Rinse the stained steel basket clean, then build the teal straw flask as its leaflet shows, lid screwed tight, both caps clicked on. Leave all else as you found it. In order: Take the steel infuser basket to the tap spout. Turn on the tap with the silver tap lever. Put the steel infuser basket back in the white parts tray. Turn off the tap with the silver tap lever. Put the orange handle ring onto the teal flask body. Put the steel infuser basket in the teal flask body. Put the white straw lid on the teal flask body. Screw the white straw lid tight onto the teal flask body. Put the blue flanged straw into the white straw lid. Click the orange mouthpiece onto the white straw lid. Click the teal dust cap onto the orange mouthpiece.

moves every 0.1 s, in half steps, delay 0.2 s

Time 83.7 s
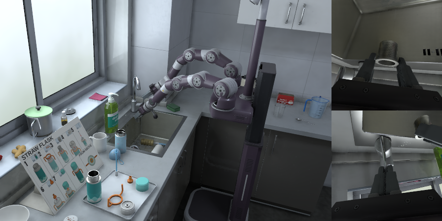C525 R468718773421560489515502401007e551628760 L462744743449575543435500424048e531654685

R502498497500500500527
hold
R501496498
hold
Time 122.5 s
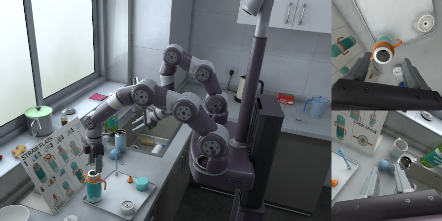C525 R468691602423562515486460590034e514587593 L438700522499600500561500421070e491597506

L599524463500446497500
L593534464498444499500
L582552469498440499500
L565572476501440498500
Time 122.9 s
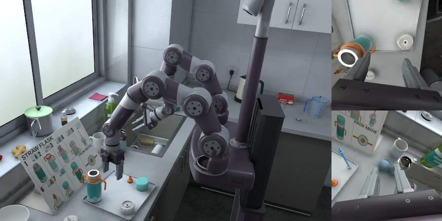C525 R468691602423562515486459590034e514587593 L461706513499600500590500457070e499591503

L541588485500442500500
L520590493500450500500
L508574496500462500500
L503548500500474500500
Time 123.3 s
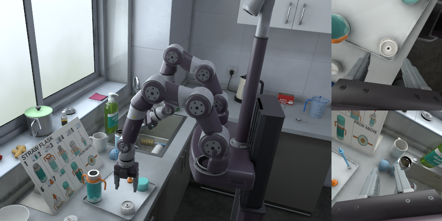C525 R468691602423562516486459590034e514587593 L471722509500600500600500494070e494602503

L503522500
hold
hold
hold
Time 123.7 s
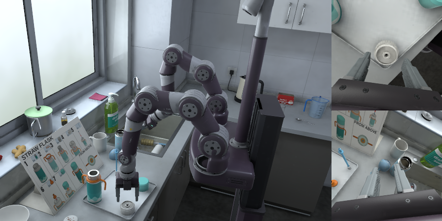C525 R468691602423562516486459590034e514587593 L471731509501600500599499510070e491608504

L500518500499500502510
L501536498
L502540497
L502534497
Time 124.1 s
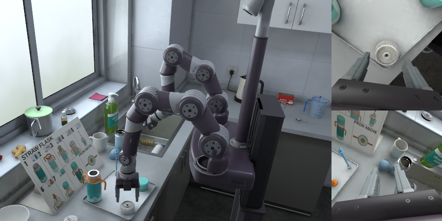C525 R468691602423562516486459590034e514587593 L471736509500600499599500510080e490612504

L503530500502500501500
L503524500
L503512500
hold
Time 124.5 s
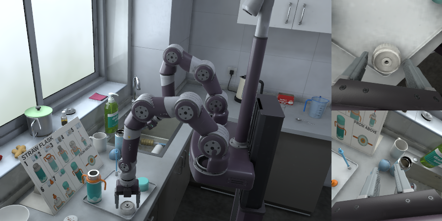C525 R468691602423562516486459590034e514587593 L471743509500600500599500510080e488618504

hold
hold
hold
R503498500500500500540 L501500498500500500460
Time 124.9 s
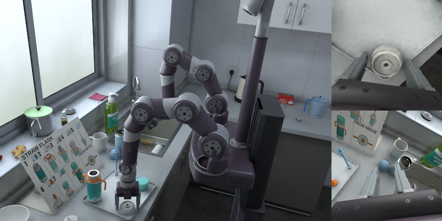C525 R468691602423562516486459590034e514587593 L471743509500600500599500510080e488618504

R503498500500500500540 L501500498500500500460
R501498498500500500536 L501498498500500500460
L502498501500500500490
L502498501500500500490
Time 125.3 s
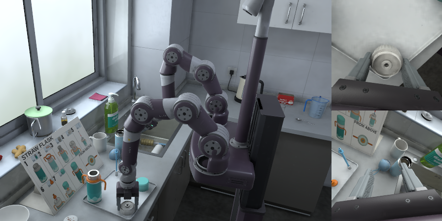C525 R468691602423562516486460590081e514587593 L471743509500600500599500510064e487618504

L503498500500500500490
R505504484499502502500 L501480498500498500500
R507514453499506502500 L501452498500496500500
R507522426498508503500 L501426498500488500500
